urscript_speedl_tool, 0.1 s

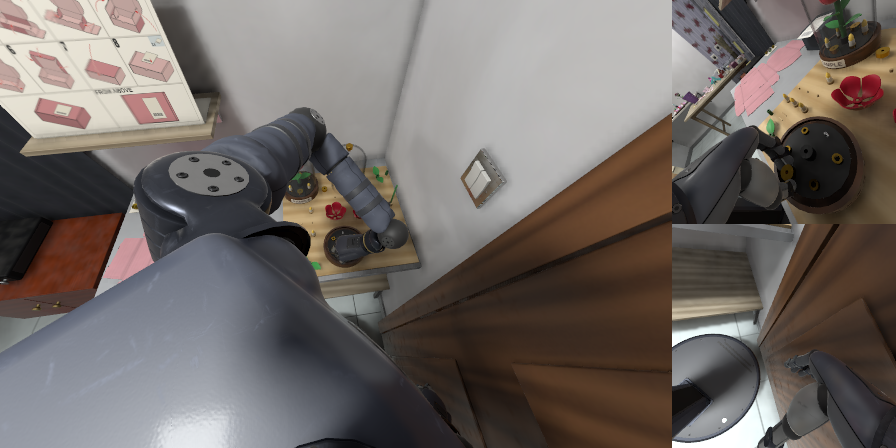R 183 730 -128, -34 90 -27, 60 43 68, 96, tips 15 -12 123, 21 106 124, 4 106 125, -13 107 122, -28 104 102. L 36 678 277, 0 100 0, 99 0 -12, 18, tips 13 -28 124, 24 -62 125, 7 -62 125, -10 -43 56, -22 -42 51. Base. Head 51 60. Camera 1536, 0 87 50, 100 0 0

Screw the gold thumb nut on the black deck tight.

speedl(in_tool([0.000, 0.000, 0.000, 0.00, 0.00, 0.00]), a=5) # right
rq_move(0) # right
set_thumb([0.000, 0.000, 0.000]) # right
set_index([0.000, 0.000, 0.000]) # right
set_middle([0.000, 0.000, 0.000]) # right
set_ring([0.000, 0.000, 0.000]) # right
set_little([0.000, 0.000, 0.000]) # right
speedl(in_tool([0.008, -0.009, 0.005, 0.01, 0.01, -1.99]), a=5) # left
rq_move(187) # left
set_thumb([-0.003, 0.019, -0.001]) # left
set_index([-0.001, -0.015, -0.001]) # left
set_middle([0.000, -0.019, 0.000]) # left
set_ring([0.000, 0.000, 0.000]) # left
set_little([0.000, 0.000, 0.000]) # left
set_base([0.000, 0.000, 0.00])
set_head([0.00, 0.00])
